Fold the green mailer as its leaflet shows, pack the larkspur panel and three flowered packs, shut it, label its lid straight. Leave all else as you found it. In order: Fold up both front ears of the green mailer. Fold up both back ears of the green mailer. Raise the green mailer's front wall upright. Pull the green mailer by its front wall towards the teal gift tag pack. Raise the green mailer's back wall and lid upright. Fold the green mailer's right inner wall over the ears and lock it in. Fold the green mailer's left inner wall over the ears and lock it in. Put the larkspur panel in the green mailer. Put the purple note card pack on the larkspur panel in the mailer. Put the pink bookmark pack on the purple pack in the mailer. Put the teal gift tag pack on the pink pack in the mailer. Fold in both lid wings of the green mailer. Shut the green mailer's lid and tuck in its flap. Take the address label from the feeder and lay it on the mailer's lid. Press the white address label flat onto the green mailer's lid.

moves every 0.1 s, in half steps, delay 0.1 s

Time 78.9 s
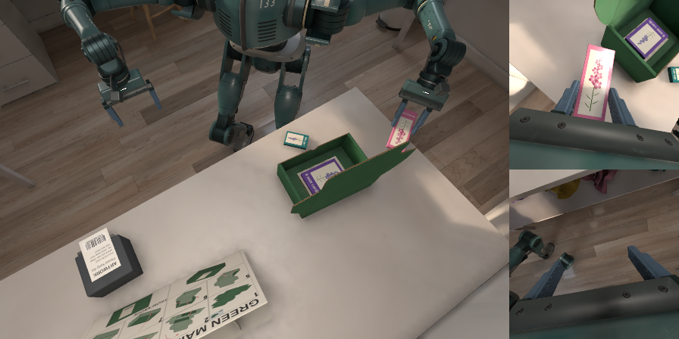C566 R412678371508598485413500450108e367638442 L601685365472581448413501549048e620650467

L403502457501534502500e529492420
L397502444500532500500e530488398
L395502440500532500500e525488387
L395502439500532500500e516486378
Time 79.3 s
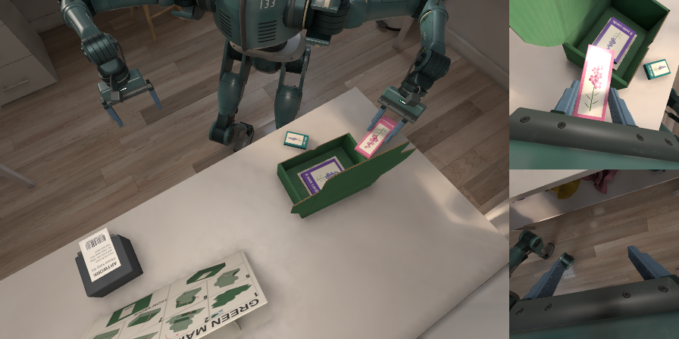C566 R412678371508598485413500450108e367638442 L578685355459581459430501572048e626648445

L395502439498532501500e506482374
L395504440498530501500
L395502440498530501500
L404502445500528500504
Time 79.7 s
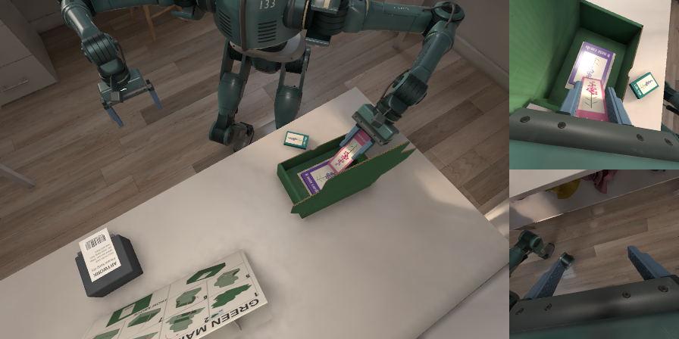C566 R412678371508598485413500450108e367638442 L556686343450581470449500586039e625645418

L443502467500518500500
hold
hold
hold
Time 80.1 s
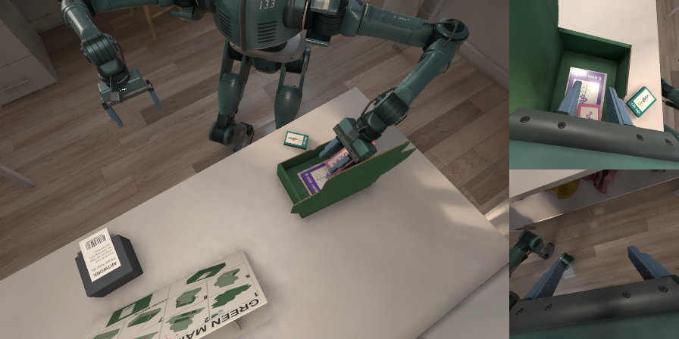C566 R412678371508598485413500450108e367638442 L546686337447581475458500591043e623644409

L500500500
hold
L500500500500500500506
L512502508509498485500
L525504517519496465508
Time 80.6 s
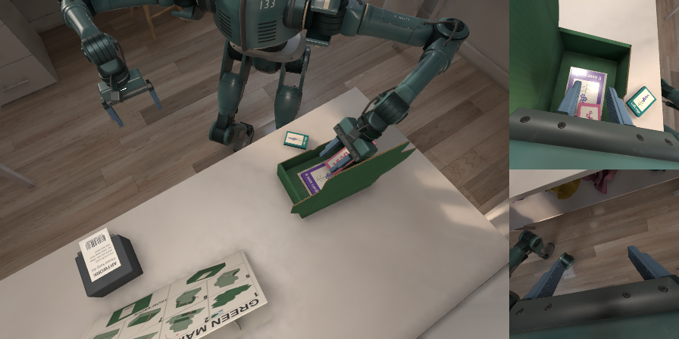C566 R412678371508598485413500450108e367638442 L546686337448582476458500591049e622643408

L535502523525494453500
L540500525526492451507
L542498525527492448500
L542498525527494448506
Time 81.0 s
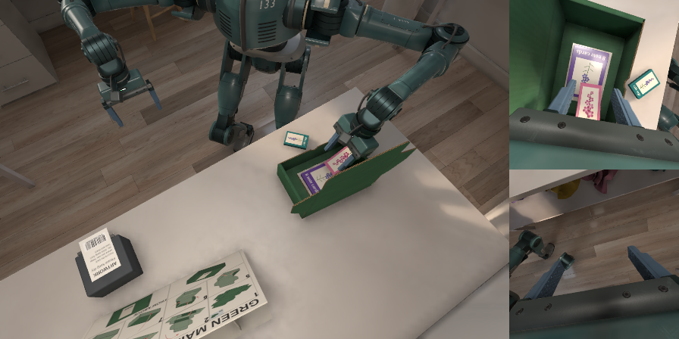C566 R412678371508598485413500450108e367638442 L553687341474596487454499589062e620642401

L540498525527494448500
L540496525527494448500
L529496520520496462500
hold
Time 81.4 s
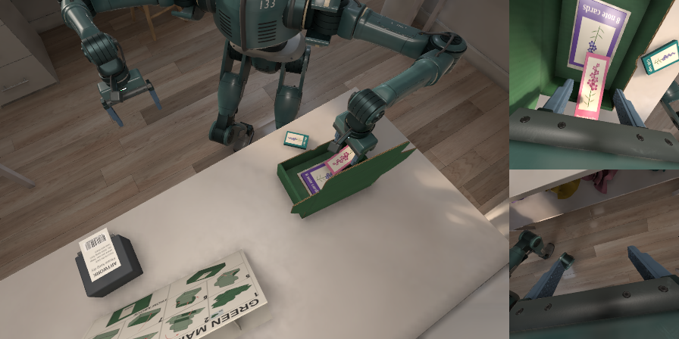C566 R412678371508598485413500450108e367638442 L562686347510599506450500587068e613640391

L503498503
hold
hold
hold
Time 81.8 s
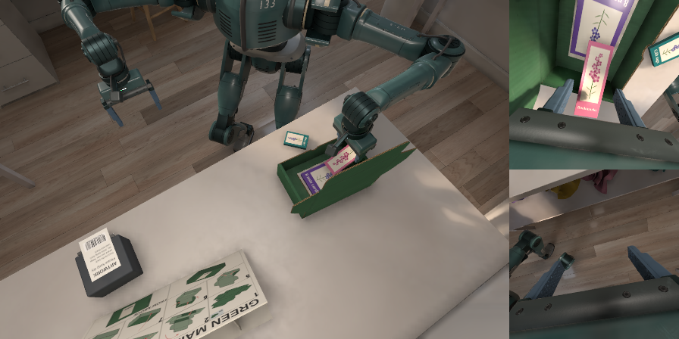C566 R412678371508598485413500450108e367638442 L563686348518598510450501586068e612640389

L503526503
L509550505
L511556506
L509544505499498498500
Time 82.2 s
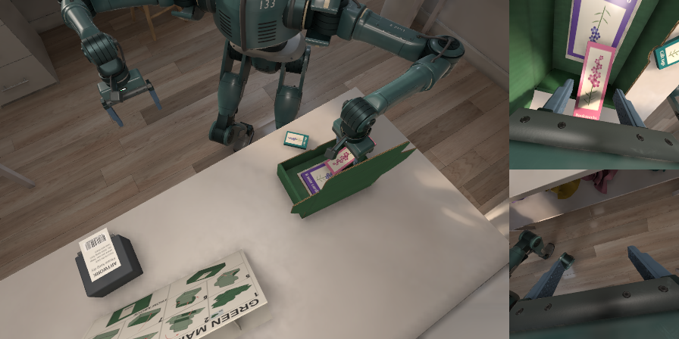C566 R412678371508598485413500450108e367638442 L564692348518598510450500586068e613641390

L503526503
L501510502500500500500
hold
L500500500500500500473
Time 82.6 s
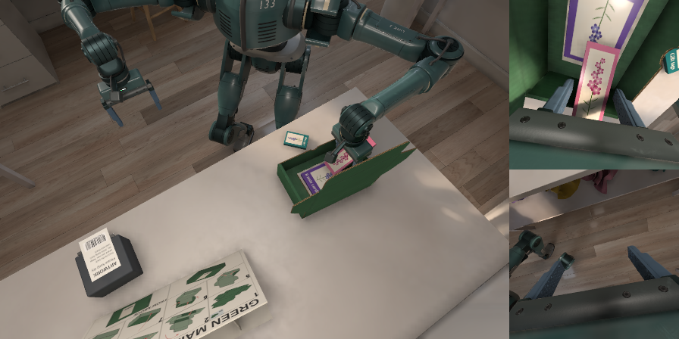C566 R412678371508598485413500450108e367638442 L565697349518598510449501586068e614642391

hold
hold
hold
hold
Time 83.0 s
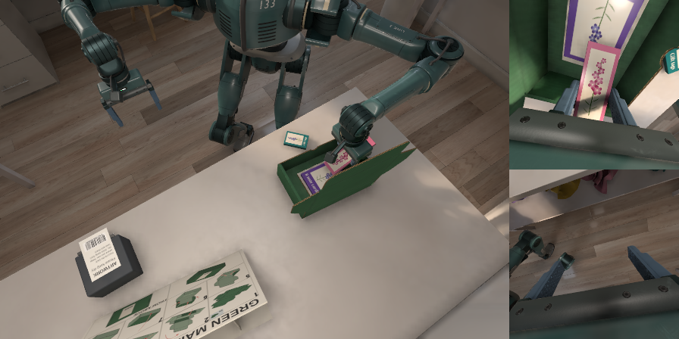C566 R412678371508598485413500450108e367638442 L565697349518598510449501586049e614642391

hold
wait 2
L481490482492502512490
L461482467485506525500
L450488459483506530500
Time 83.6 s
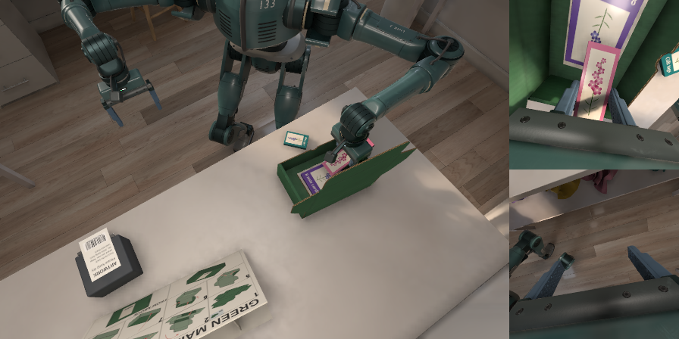C566 R412678371508598485413500450108e367638442 L563696347513599506450501587048e614642391

L448502460485506529500e497496499
L451512461485506529500
L456518463484506532500
L464528470484506532500
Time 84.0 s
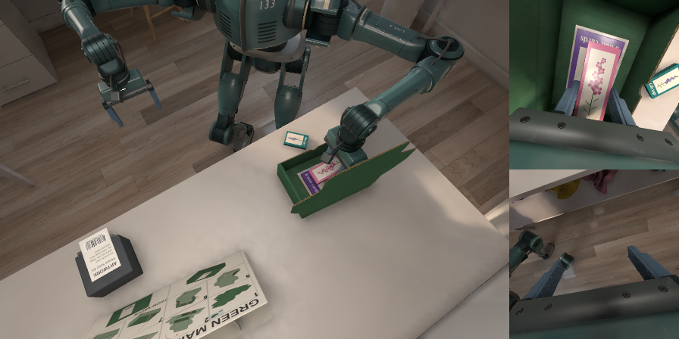C566 R412678371509598485413500450108e367638442 L551697337488599493454501589048e614642391

L474534477487506528500
L487536486490504518500
L497532495495500509500
L500520500
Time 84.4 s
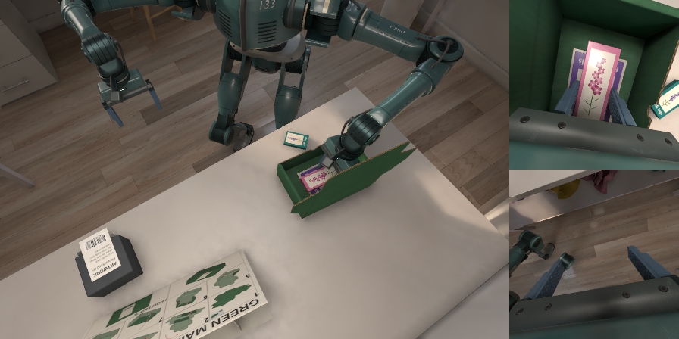C566 R412678371508598485413500450108e367638442 L547704334474596487457500590048e615644393

hold
hold
L500502500500500500515
L500502500500500500512
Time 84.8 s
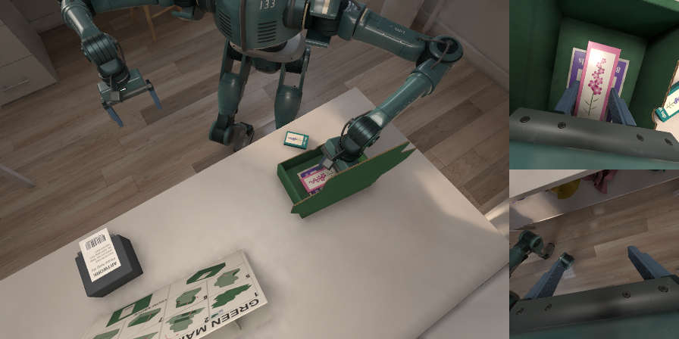C566 R412678371508598485413500450108e367638442 L547705334474596487457501590053e615645393

hold
hold
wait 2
L498458505
L492414512
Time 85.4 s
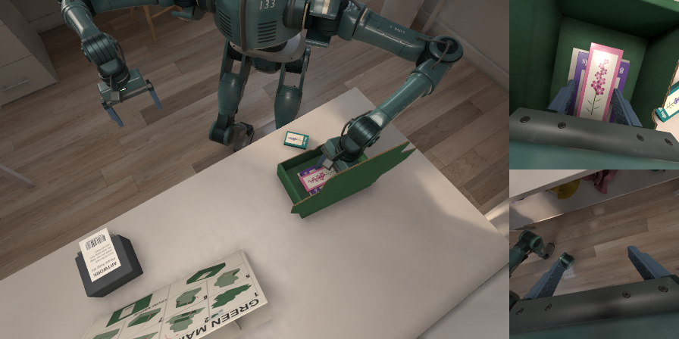C566 R412678371508598485413500450108e367638442 L547705334474596487457500590060e615644394

L479398516496492502500
L462416522495484504500
L437436527493472508500
L418452533490462511500
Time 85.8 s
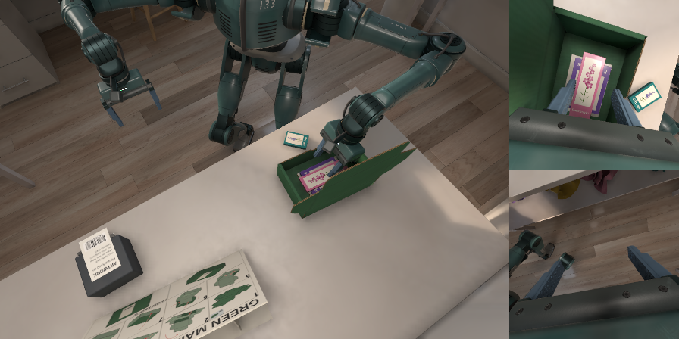C566 R412678371508598485413500450108e367638442 L542685338473595482449502586060e615641393

L409460537489456514500e476482467
L408462538490454516500e466476456
L406464539487454515500e451474441
L412468538489456514500e438468436
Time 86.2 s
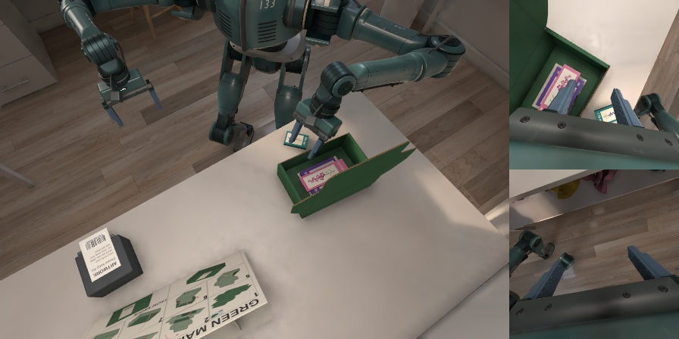C566 R412678371508598485413500450108e367638442 L523677346472590466425502566060e607637383

L445478523493472510500e457476458
L480492509e482492484
hold
hold
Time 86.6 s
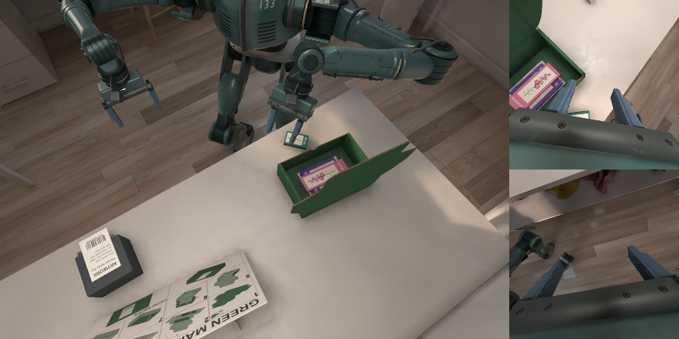C566 R412678371508598485413500450108e367638442 L513673350474587457415500553060e601634378

hold
B500499506
B501499517
B502498530
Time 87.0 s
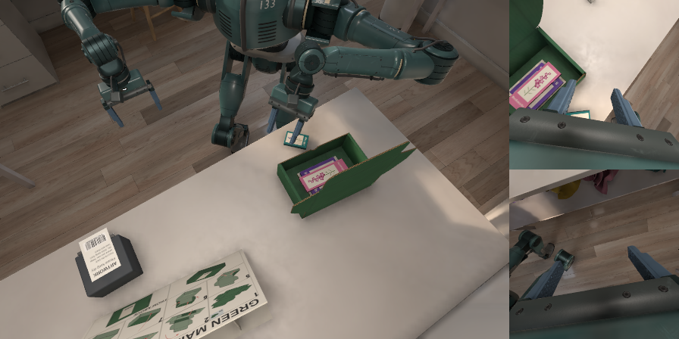C566 R412678370509598485414500449108e367638441 L514673351474587457414500552060e602634378

B503497541
B503495551
B503495560
B504495568
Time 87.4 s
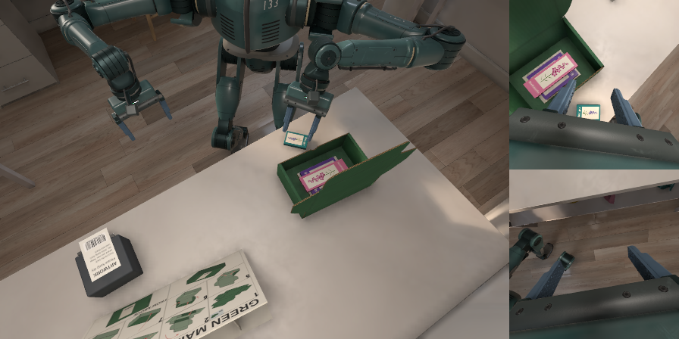C566 R425678357511598487423500437108e370638420 L529673353481587454408500538060e612634395

B505494574
B505494578
B505494580
B505494580
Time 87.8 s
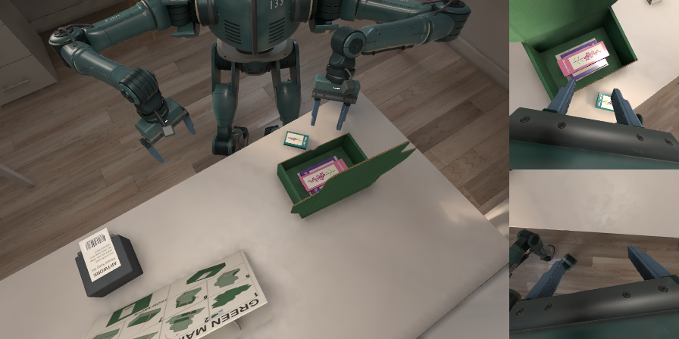C566 R445678344513599489437500423108e377638398 L547673360490587451402500519060e620634414

B505494578
B505494574
B504494568
B503495560
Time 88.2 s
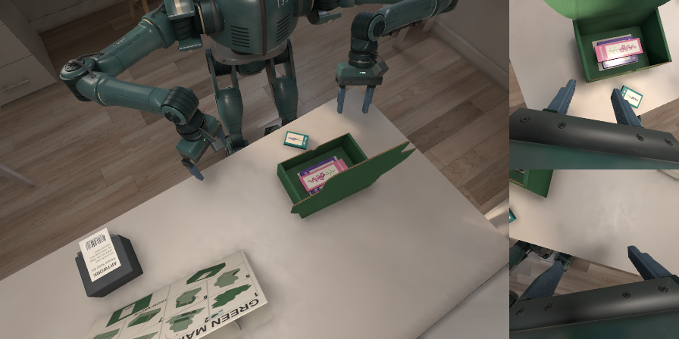C566 R470678334515599492456500410108e392638371 L566673372502587450400500497060e625634442

B503496551
B503497541
B502498529
B501499517
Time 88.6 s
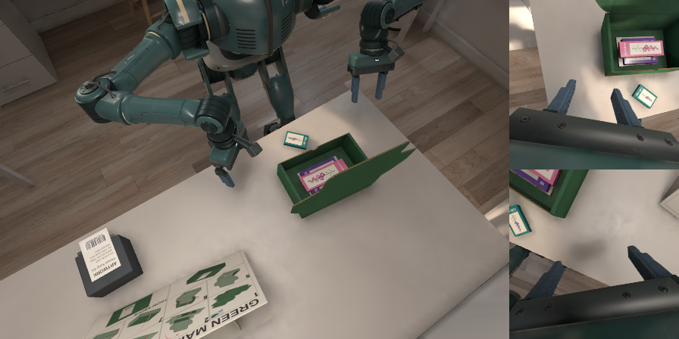C566 R487678330516599494469500405108e406638354 L576673382509587451401500483060e624634461

hold
hold
hold
hold
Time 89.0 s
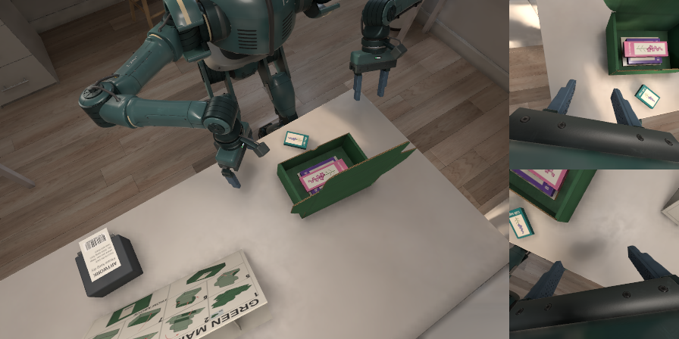C566 R489678330516598495470500404108e408638352 L578673384510587451402500481060e624634464

R534514531502500504493
R568528561502498508486
R586534577502498510500
R584534576502498510490
